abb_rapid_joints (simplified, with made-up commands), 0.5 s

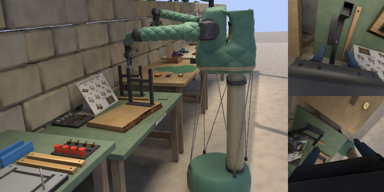R joints 103 83 -85 117 -82 104 -94, 600 -540 1292, 1 0 -100, -78 -63 0, 110. L joints 90 -11 -104 56 98 -78 -118, 835 -335 1031, -1 0 -100, 7 100 -1, 60. Torso joints 802. Base. Camera -13 2325 1491, 25 -93 -27, -97 -25 -6
T_ROB_R: MoveAbsJ [102.6,83.1,-85.4,116.6,-81.7,104.2,-94.2], v10, fine, tool0;
T_ROB_R: g_MoveTo 110.0;
T_ROB_L: MoveAbsJ [90.0,-10.7,-103.8,56.2,98.1,-78.1,-117.7], v10, fine, tool0;
T_ROB_L: g_MoveTo 59.8;
Set_torso [801.5];
Set_base [0.0,0.0,0.0];

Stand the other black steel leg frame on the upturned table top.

T_ROB_R: MoveAbsJ [102.7,83.0,-85.3,116.6,-81.6,104.3,-94.1], v10, fine, tool0;
T_ROB_L: MoveAbsJ [84.3,-12.8,-107.6,51.3,96.2,-73.2,-119.8], v200, fine, tool0;
Set_torso [800.5];
